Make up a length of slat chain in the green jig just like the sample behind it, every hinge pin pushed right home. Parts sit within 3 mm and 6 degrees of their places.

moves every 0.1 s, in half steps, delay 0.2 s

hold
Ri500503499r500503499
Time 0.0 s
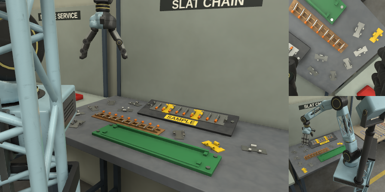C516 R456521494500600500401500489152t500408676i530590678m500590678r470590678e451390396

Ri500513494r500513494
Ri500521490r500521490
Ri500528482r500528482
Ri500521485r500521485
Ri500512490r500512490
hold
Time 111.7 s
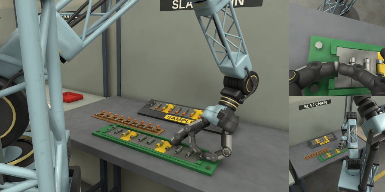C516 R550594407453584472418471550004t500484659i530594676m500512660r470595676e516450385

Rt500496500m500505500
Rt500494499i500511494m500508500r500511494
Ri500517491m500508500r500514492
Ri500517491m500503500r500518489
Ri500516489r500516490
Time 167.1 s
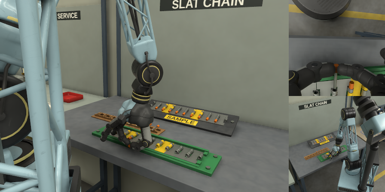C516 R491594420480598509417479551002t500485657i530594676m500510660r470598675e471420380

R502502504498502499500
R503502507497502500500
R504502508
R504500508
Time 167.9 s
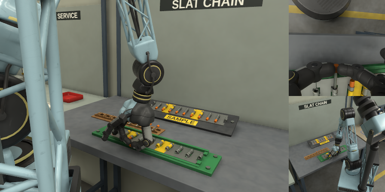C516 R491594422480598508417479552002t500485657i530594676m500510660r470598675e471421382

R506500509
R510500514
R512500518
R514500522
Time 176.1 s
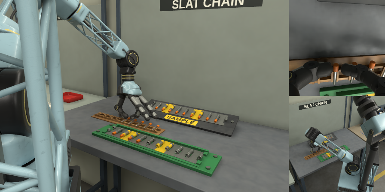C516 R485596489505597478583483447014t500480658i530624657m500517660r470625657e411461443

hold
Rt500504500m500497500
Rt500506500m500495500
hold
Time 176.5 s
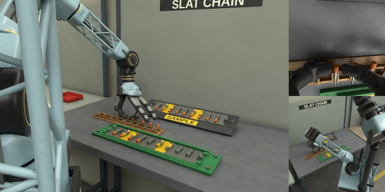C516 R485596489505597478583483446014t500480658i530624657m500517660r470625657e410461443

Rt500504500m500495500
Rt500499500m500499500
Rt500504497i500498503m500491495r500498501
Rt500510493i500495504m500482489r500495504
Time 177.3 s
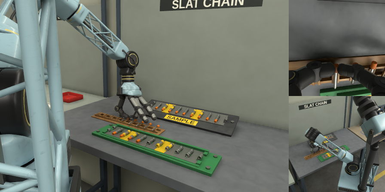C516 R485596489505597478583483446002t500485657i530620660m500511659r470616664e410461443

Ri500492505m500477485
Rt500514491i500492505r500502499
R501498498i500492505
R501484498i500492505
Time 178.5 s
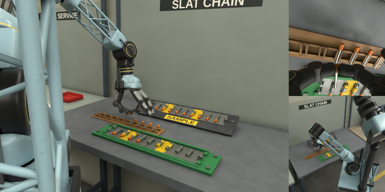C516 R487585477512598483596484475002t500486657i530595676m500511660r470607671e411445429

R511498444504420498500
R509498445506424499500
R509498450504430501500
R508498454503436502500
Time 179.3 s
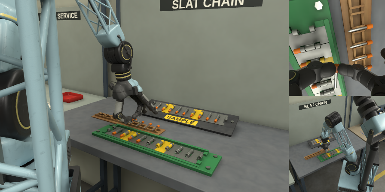C516 R491584456518598509567481572002t500486657i530595676m500511660r470607671e433422400

R508498469500456503500e539486466
R508500469500456503500e539488466
R508500469500456503500e536490470
R506500467500454503500e533492472
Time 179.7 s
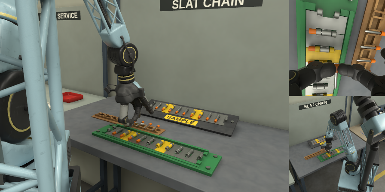C516 R492584449512598515539481590002t500486657i530595676m500511660r470607671e441419392

R508500469500454503500e529494476
R508500469502454504500e531496478
R508500469500452503500
R507500466500450503500
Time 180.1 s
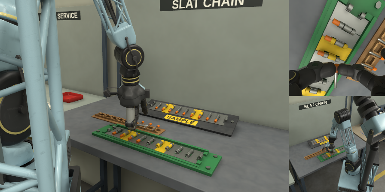C516 R494584442505598519508481598002t500486657i530595676m500511660r470607671e448417386

R507500463499446504500
R510502458499438504500
R512502452499430504500
R513506443497424505500
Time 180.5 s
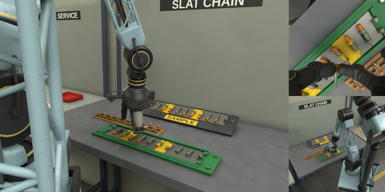C516 R495584435495598519472480594002t500486657i530595676m500511660r470607671e455416381

R515510434497422505500
R514524436498438503500
R512536442496462502500
R507540463497482500500t500513492i500499501m500476483
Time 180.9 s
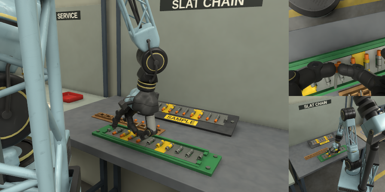C516 R497585423483598512428479566002t500486657i530595676m500511660r470607671e463417378

R502536484
R501522496
hold
hold
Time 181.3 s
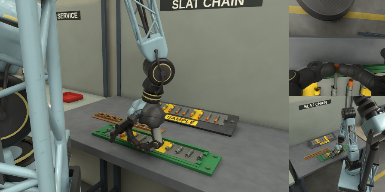C516 R499593415480598508417479552002t500486657i530595676m500511660r470607671e471421381

hold
hold
R499500504
R501502508
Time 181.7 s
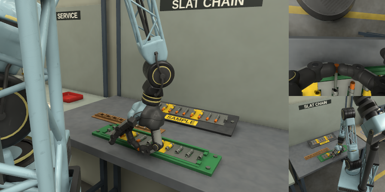C516 R499594415481598508417479552002t500486657i530594676m500511660r470607671e472421382

R503502510
R504500508
hold
R502500501
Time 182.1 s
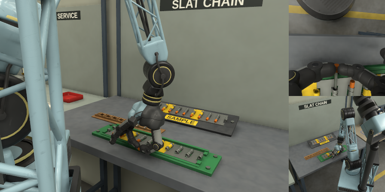C516 R499594416481598508417479552002t500486657i530594676m500511660r470607671e472422382

hold
hold
R502500504
R506500509
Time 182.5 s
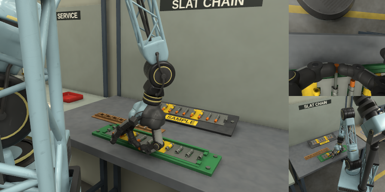C516 R500594416481598508417479552002t500486657i530594676m500511660r470607671e473422383

R508500516
R512500521
R514500522
R514500522
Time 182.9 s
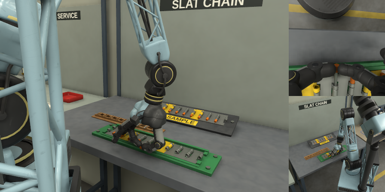C516 R501594419481598508417479552002t500486657i530594676m500511660r470607671e473422384

R512498518
R508498516
hold
hold
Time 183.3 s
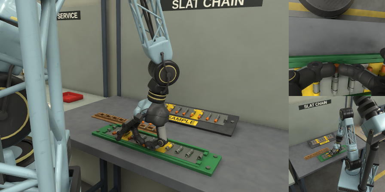C516 R504594423481598508417479552002t500486657i530594676m500511660r470607671e474424386

hold
hold
Rt500509495m500482489r500501500
Rt500503498m500494497
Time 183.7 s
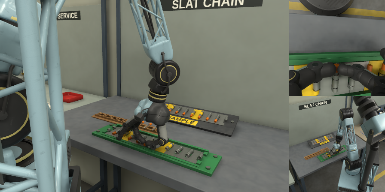C516 R504594424481598508417479552002t500486657i530594676m500511660r470607671e474424387

Rt500499500m500500501
Rm500501500r500501500
Rt500499500r500498502
Rm500502499
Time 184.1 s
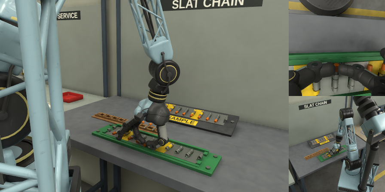C516 R504594424481598508417479552003t500485658i530594676m500511661r470607671e474424387

Rt500496500m500504500r500499501
Ri500507497m500504500r500505497
Rt500497500i500517491r500507495
Ri500517491r500513491
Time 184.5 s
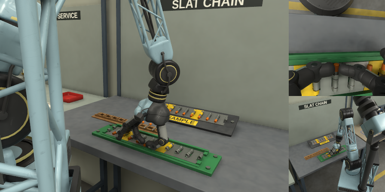C516 R504594424481598508417479552007t500483658i530594676m500514660r470605672e474424387

Ri500516490
Ri500512491
R498500496i500511492r500505496
R491500489i500509493r500505496
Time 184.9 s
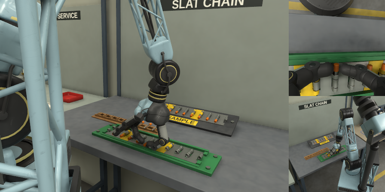C516 R504594424481598508417479552011t500482658i530613666m500516660r470615665e474424387

R483500483r500505496
R477500484r500505496
R476498493r500505495
R480498503
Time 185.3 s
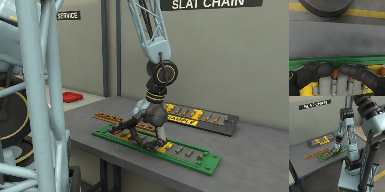C516 R502594421481598508417479552011t500482658i530624658m500516660r470620661e474423385

R485498511i500500499r500503497
R494500515i500501499r500503497
R503500517r500503497
R508500513
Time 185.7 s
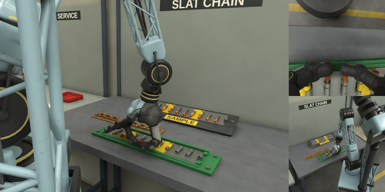C516 R498594422481598508417480552011t500481658i530622659m500516660r470620661e471422385

R507500510i500504497r500503497
Rr500503497
Ri500502498r500503497
Ri500501499
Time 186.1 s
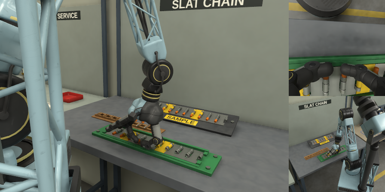C516 R499594425481598508417479552011t500481658i530624658m500516660r470618663e472423386

hold
R502498501t500498500m500501500
R500496497r500506495
R498490496
R497476498m500501500
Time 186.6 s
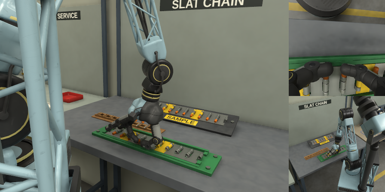C516 R499594425481598508417479552012t500481658i530625657m500516660r470615665e472423386

R496464509500504500500r500505496
R496462534501522498500r500505496
R495468555501544498500r500505496
R493480559502566497500r500505496
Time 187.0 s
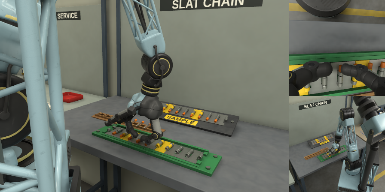C516 R498588426481598509419479555014t500480658i530625657m500517660r470619662e468420383

R494490550503576495500
R493494541503578495500
R495496538501574496500
R496498534501564496500t500501500r500502498
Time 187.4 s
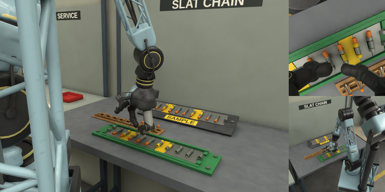C516 R497585437490598517453480586015t500480658i530625657m500518660r470623658e460418383

R495498531501556496500
R496498527501550496500
R496500527500548497500r500503497
R497500525500546497500e465506524
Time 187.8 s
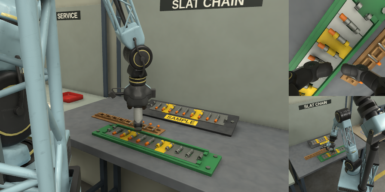C516 R496584444502598519497481598014t500480657i530625657m500518660r470623659e453418387

R497500525500546497500e469506522
R495500524500546497500e468506524
R495500524498546496500e465510529
R496500527498548496500e462512532
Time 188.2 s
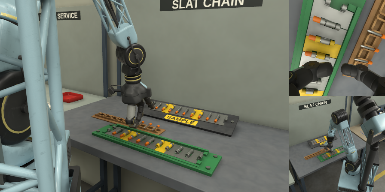C516 R496584450510598517530481593014t500481657i530625657m500518660r470623659e445419392

R496500527498548496500e463514535
R497500528497548498500e459518540
R497500528498552499500
R496502529498554499500
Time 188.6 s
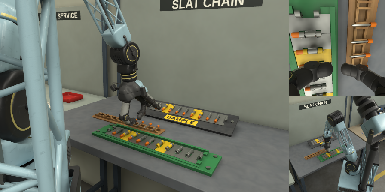C516 R495584455517598510560481578014t500481657i530625657m500518660r470622659e438421399

R495500531497558498500
R497500539494568498500
R497502545494578498500
R498502548496582499500
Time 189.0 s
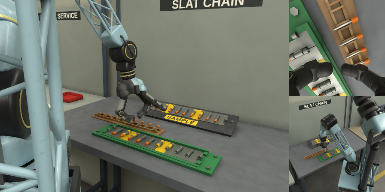C516 R495584461520598500587482547014t500481657i530625657m500518660r470622659e426427409

R498502548494582501500
R497502549494582501500
R498508555496578502500
R498514562496564502500
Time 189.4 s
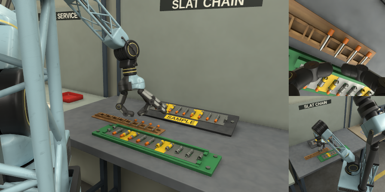C516 R494584471515598485598483489014t500481657i530625657m500518660r470622659e414441425

R499520560499544502500
R498526540499522502500
R500524514
R500512503
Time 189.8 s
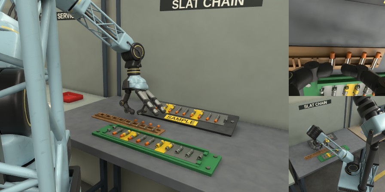C516 R493588483507597478585483451014t500481657i530625657m500518660r470622659e412455439

R500504500
hold
hold
R501514498
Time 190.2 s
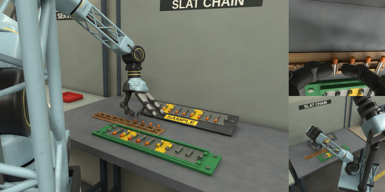C516 R493590484506597478585483450014t500481657i530625657m500518660r470622659e413458441

R501526498
R502530497
R504524498501500498500
R501514498
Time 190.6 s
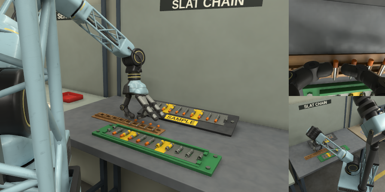C516 R493594484506597478585483450014t500481657i530625657m500518660r470622659e413459442

hold
hold
Rt500499501
Rt500501501m500498500r500502498
Rt500504501m500495500
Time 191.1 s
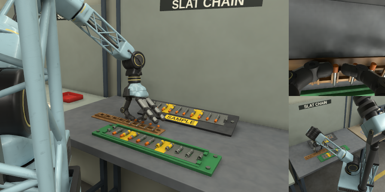C516 R493596483506597478585483450014t500481657i530625657m500518660r470622659e414461443

Rt500505500m500495500
R500502500t500505500m500495500
Rt500504500m500495500
R500500500t500504497i500497503m500491495r500502498
Rt500509493i500493506m500483488r500498501
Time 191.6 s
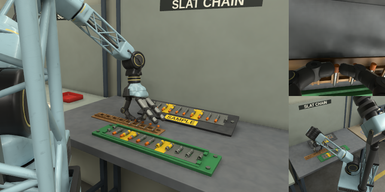C516 R493596483507597478585483450006t500484658i530625657m500514661r470621660e413461443

Rt500514489i500493506m500476482r500494505
Rt500513491i500493506m500478485r500493506
Rt500515491i500492506m500477485r500494504
Ri500492506r500495504
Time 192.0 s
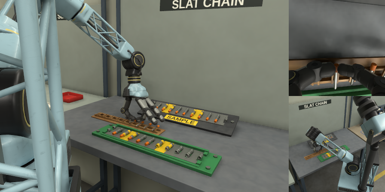C516 R493596484507597478585483450002t500485657i530620661m500511659r470617664e413461443

Ri500492506r500495503
Ri500492505r500494504
hold
Rt500514491i500497502m500476484r500495503
